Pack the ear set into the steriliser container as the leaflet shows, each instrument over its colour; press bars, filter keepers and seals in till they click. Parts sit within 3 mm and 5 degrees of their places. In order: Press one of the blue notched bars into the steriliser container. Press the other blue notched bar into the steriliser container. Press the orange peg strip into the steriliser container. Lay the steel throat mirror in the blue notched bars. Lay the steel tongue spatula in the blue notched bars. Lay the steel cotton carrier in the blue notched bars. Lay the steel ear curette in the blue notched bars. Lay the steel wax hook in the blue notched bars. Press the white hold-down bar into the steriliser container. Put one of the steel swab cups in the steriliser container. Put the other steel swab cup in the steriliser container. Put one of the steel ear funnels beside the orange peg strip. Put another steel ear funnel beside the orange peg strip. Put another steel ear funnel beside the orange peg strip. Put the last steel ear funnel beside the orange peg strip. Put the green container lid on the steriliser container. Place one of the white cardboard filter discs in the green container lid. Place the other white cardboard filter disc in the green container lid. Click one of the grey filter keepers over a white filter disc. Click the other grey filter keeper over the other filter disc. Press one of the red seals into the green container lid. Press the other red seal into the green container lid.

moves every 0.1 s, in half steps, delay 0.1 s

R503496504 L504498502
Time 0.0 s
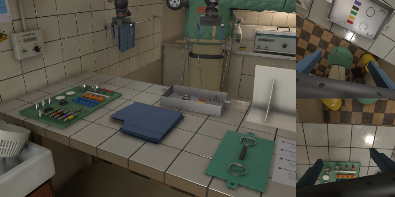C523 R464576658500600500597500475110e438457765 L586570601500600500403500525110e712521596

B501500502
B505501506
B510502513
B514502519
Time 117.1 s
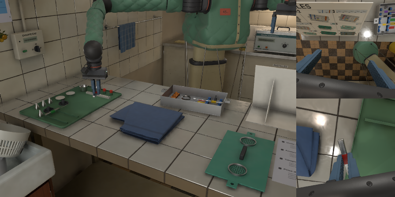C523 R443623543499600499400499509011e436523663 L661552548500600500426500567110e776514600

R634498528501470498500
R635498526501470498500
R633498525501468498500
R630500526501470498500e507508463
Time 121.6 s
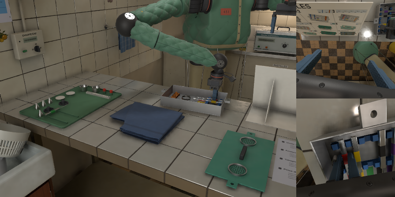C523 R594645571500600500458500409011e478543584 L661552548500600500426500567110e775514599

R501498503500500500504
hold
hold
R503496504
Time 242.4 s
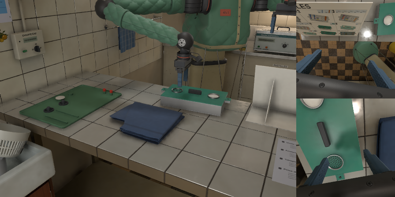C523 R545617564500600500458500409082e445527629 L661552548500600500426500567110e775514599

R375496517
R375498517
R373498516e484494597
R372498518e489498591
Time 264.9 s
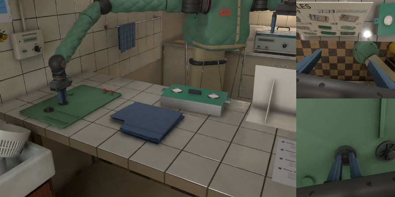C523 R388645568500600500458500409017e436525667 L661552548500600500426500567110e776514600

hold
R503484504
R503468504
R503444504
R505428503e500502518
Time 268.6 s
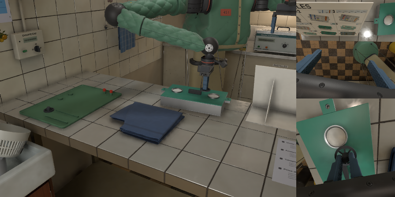C523 R580623560499600500458500409017e462533599 L661552548500600500426500567110e775513599

R547502501
R528500503
R513498502
hold
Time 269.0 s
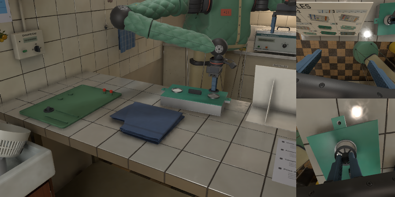C523 R589624560500600500458500409017e470535590 L661552548500600500426500567110e775513599

hold
R503496504
R503498504
R501506503
R502518501
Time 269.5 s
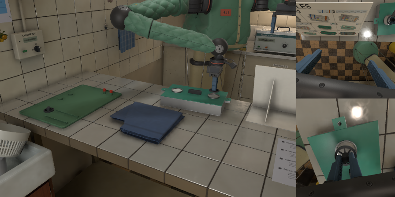C523 R589624560500600500458500409017e471535589 L661552548500600500426500567110e775513599

R502524501
R501524503
R501520503
R501518503
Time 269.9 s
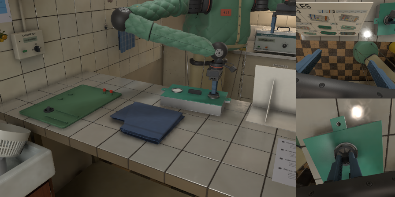C523 R589629559500600500458500409017e472538589 L661552548500600500426500567110e775513599

R501514503
R501512503
R501512503
hold
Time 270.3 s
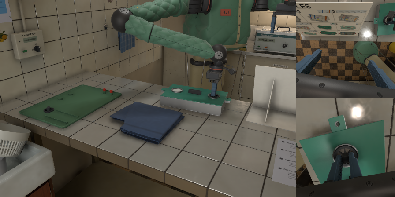C523 R589631559500600500458500409017e472539588 L661552548500600500426500567110e775513599

R501506503
R501500503
R503498504
hold
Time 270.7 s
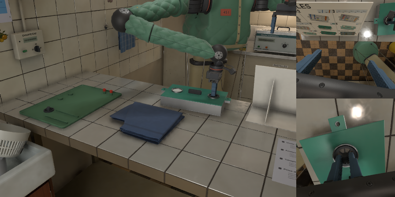C523 R589631559500600500458500409017e472539588 L661552548500600500426500567110e775513599

hold
R503496504
hold
hold
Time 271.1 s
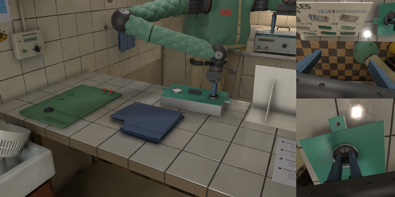C523 R589631559500600500458500409017e472539588 L661552548500600500426500567110e775513599

hold
R501496503
hold
hold
hold
R501496503500500500510
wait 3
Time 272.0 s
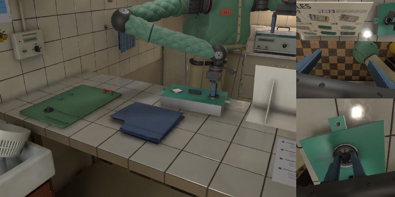C523 R589631559500600500458500409027e472539589 L661552548500600500426500567110e775513599

hold
R503492504
R503482504
R496460503
R490440502500500500523
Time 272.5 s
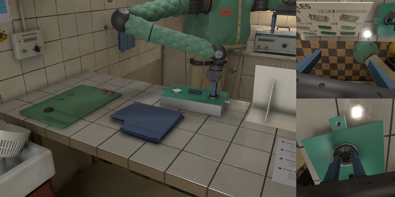C523 R589629559500600500458500409027e471538589 L661552548500600500426500567110e775513599

R465438502
R430454500
R398472497e437474580
R378488496e434478594
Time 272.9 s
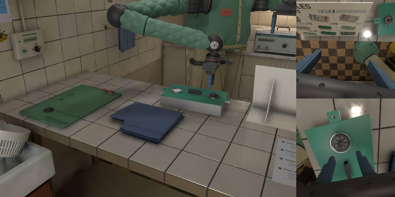C523 R580618559500600500458500409050e464533597 L661552548500600500426500567110e775513599

R372496495e438482599
R370498494
R375496494
R374496496
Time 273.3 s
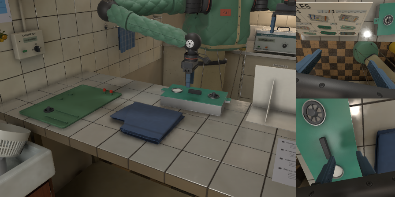C523 R553617557501600500459500409050e449529621 L661552548500600500426500567110e775513599

R370496494
R372498495
R369498496
R372496495
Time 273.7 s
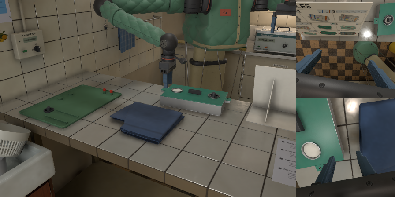C523 R525617556500600500458501409050e440525644 L661552548500600500426500567110e775514600

R372496495
R373498494e491498549 Le493504492
R373498494
R367500493
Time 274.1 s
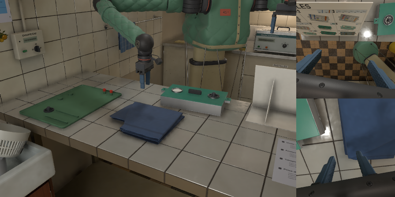C523 R497617554501600500458501409050e437523659 L661552548500600500426500567110e775514600

R369504498
R376504497
R369504496e499500511
R373506494e498504499
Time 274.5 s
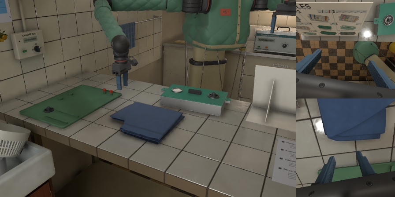C523 R468618553501600500458501409050e436521669 L661552548500600500426500567110e776514600

R372508495e499504493
R372510495e501502485
R374512496e499504475
R370514494e504506466
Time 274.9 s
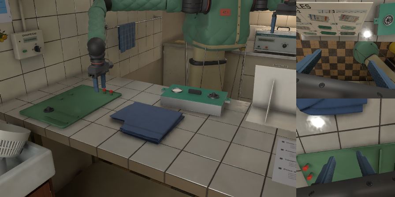C523 R440621551501600500458501409050e436522671 L661552548500600500426500567110e776514600

R372514495e504506457
R377514495e508510450
R375516494e507510438
R372516495e510512429
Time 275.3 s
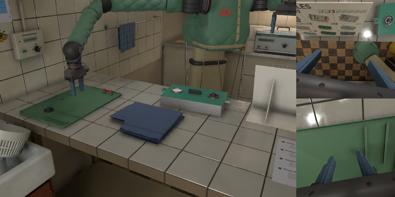C523 R412625550501600500458501409050e436523666 L661552548500600500426500567110e776514600

R381516495
R388512495
R414516497
R440526499
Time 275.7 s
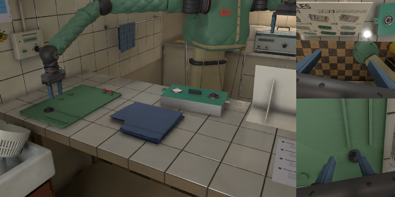C523 R385629548501600500458501409050e438525654 L661552548500600500426500567110e776514600

R467528499
R488520501
R500510504
R503502504499500502500
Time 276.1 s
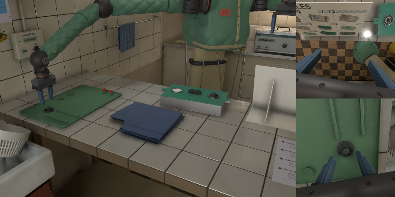C523 R376635548501600500458500409050e440527645 L661552548500600500426500567110e776514600

hold
hold
R504498502500500500479
R504508502
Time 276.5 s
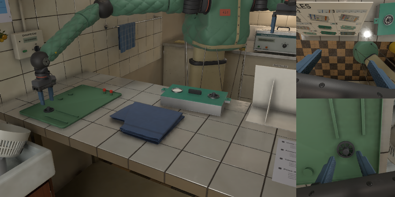C523 R376636548500600500458500409050e440527645 L661552548500600500426500567110e776514600

R504518502
R504524502
R503526504
R503522504
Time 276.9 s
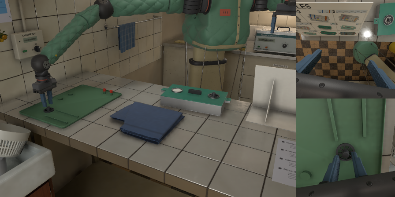C523 R376641547500600500458500409029e441529642 L661552548500600500426500567110e776514600

R503518504
R503506504
R503498504
hold
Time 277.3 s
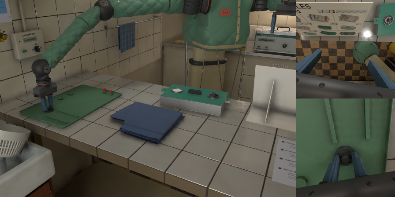C523 R376645547500600500458500409029e442530640 L661552548500600500426500567110e776514600

R503494504500500500471
hold
hold
hold
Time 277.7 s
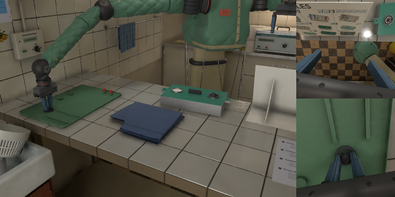C523 R376645547500600500458500409017e442530640 L661552548500600500426500567110e776514600

hold
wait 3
R503484504
R503470504
R503446504
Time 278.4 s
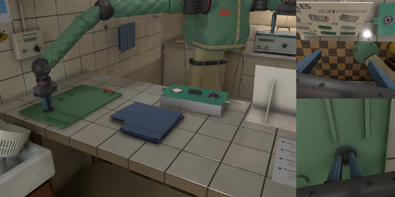C523 R376644547500600500458500409017e441530640 L661552548500600500426500567110e776514600

R504426505
R508412506
R517410506
R536416509
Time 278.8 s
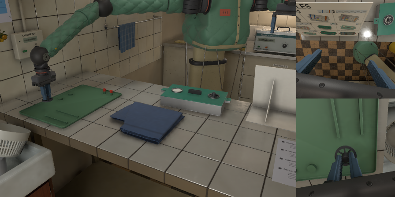C523 R376629548500600500458500409017e439526648 L661552548500600500426500567110e776514600

R558426514e491496545 Le488504487
R589450519
R623466523
R631484529
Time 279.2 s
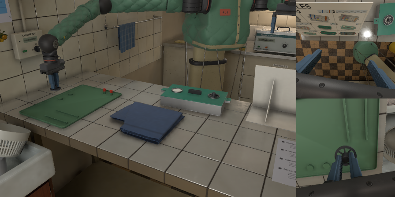C523 R391616550499600500458499409017e436524662 L661552548500600500426500567110e776514600

R631494529e499496538
R632498527e499500529
R632500527e500500522
R630500526e499498515
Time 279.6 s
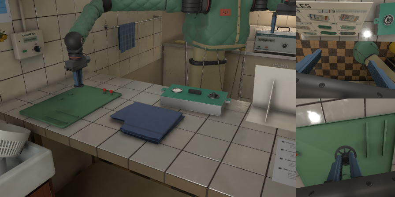C523 R419615556499600500458499409017e435522676 L661552548500600500426500567110e776514600

R632500527e503496508
R632500527e500496500
R632502527e500500491
R632502527e499500488
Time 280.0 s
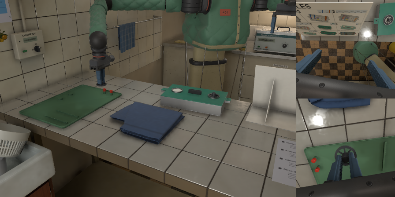C523 R447615561499600500458499409017e435521682 L661552548500600500426500567110e776514600

R634504528e499500479
R631506529e500502469
R629506528e499502466
R632506527e499506454
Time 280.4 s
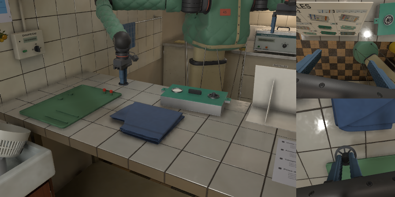C523 R475616567499600500458500409017e435521682 L661552548500600500426500567110e776514600

R634508528
R632510527
R629510528
R629510528
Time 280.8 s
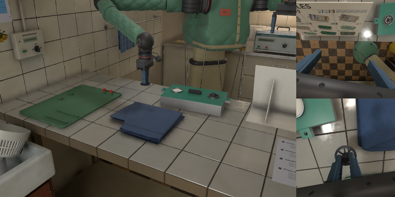C523 R503619572500600500458500409017e436522673 L661552548500600500426500567110e775514599

R628510527
R620510525
R607510523
R588508520
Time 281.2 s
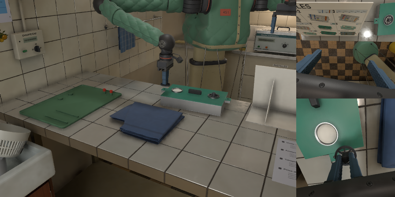C523 R529622577500600500458500409017e437524656 L661552548500600500426500567110e775514599

R570506518
R547502513
R529500508
R513498505
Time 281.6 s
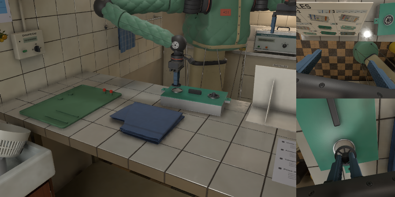C523 R542623580500600500458500409017e440527643 L661552548500600500426500567110e775514599

hold
hold
R501508503
R501518503
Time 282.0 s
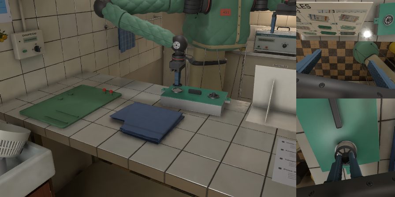C523 R543624580500600500458500409017e441527641 L661552548500600500426500567110e775514599

R502522501
R502524501
R501522503
R503516504
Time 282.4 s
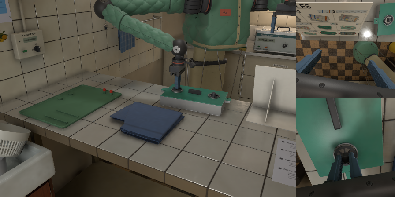C523 R543629580500600500458500409017e442528639 L661552548500600500426500567110e775514599

R503514504
R501512503
R501512503
hold
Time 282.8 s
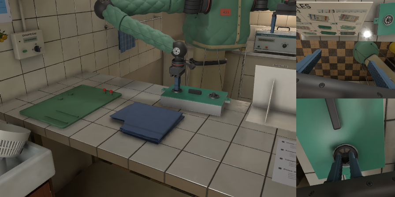C523 R543631580500600500458500409017e442529638 L661552549500600500426500567110e775514599

R501506503
R501500503
R503498504
hold
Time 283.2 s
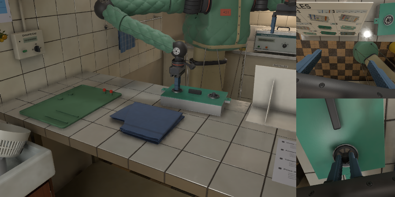C523 R543631580500600500458500409017e442529639 L661552548500600500426500567110e775514599

hold
R503496504
hold
hold
hold
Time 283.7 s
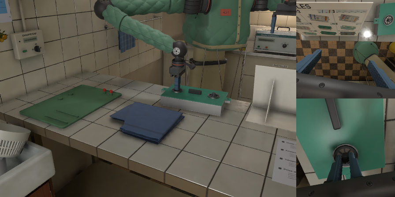C523 R543631580500600500458500409017e442529639 L661552548500600500426500567110e775514599

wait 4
R501496503500500500510
hold
hold
hold
R501496503
R501486503
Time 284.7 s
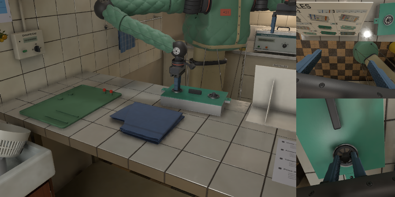C523 R543631580500600500458500409027e442529639 L661552548500600500426500567110e775514599

R501472503
R495452504
R483438507500502500523
R449444512500504500500
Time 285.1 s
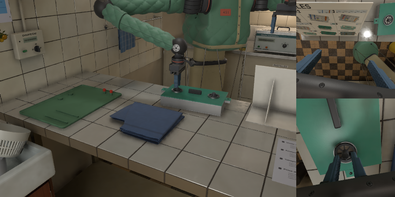C523 R543625580500600500458500409027e441527642 L661552548500600500426500567110e775514599

R418462521500506500500
R392480526500508500500
R378492528500510500500e485472618
R376498527500510500500e494480609
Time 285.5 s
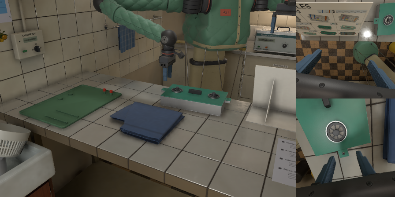C523 R526617584500600500454500411050e436521663 L661552548500600500426500567110e775514599

R376500527499510502500e499476598
R378502528499510502500e505480588
R376508527500510500500e506480580
R376516527500510500500e508486563
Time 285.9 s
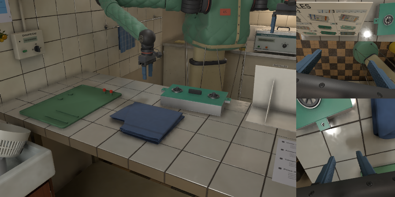C523 R499617589500600500448500415050e436515688 L661552548500600500426500567110e775514599

R378520528501510503500e507486548
R380528528499510502500e507486535
R385534527499510502500e505494525
R393534524500510500500e503498517
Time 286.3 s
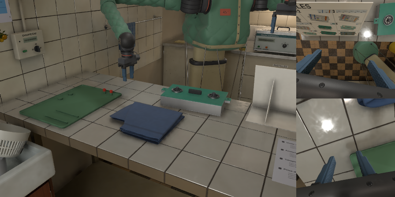C523 R472623594500600500442500419050e438511703 L661552548500600500426500567110e775514599

R407532520500508500500e500500504
R432536515e497504487
R458536512499502502500e496508478
R480530508499502502500e495508479
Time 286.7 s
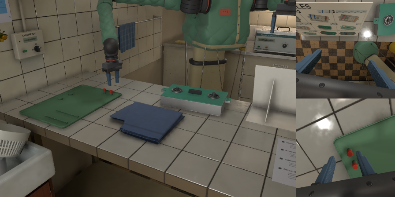C523 R452631598501600500437501422050e439510706 L661552548500600500426500567110e775514599

R494516504e496510478
R501508503
hold
hold
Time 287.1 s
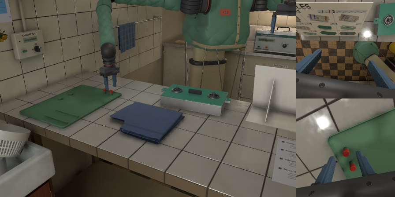C523 R449636599500600500436500423050e438511705 L661552548500600500426500567110e775514599

hold
R502504501500500500478
R503512499
R502518501
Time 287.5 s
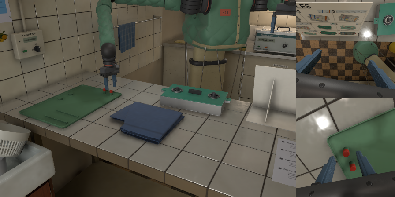C523 R449637599500600500436500423050e438512705 L661552548500600500426500567110e775514599

R501520503
R501516503
R503512504
R503504504
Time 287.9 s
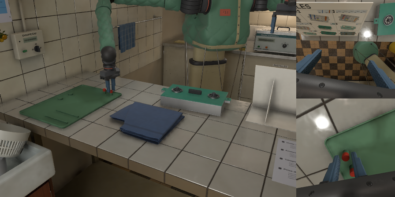C523 R449642599500600500436500423028e438512701 L661552548500600500426500567110e775514599

hold
hold
R502496501500500500472
hold
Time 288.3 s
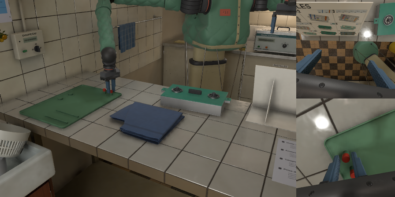C523 R449642599500600500436500423028e437512701 L661552548500600500426500567110e775514599

hold
hold
hold
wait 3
R501486503
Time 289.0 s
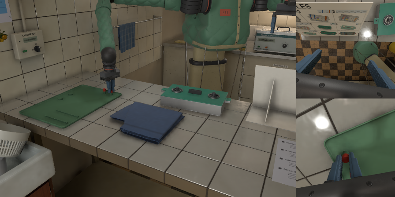C523 R449642599500600500436500423016e437512701 L661552548500600500426500567110e775514599

R501472503
R503450504e503500517
R503432504e505500525
R504418502e506494528
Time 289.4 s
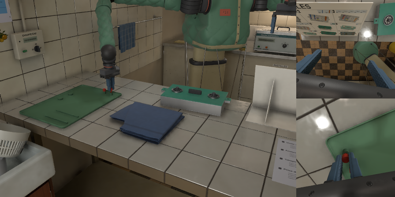C523 R449637599500600500436500423016e438511704 L661552548500600500426500567110e775514599

R512414499e505492521
R529416492500502500500e503492513
R551430488500504500500e499498497
R578450479502506501500e492502471
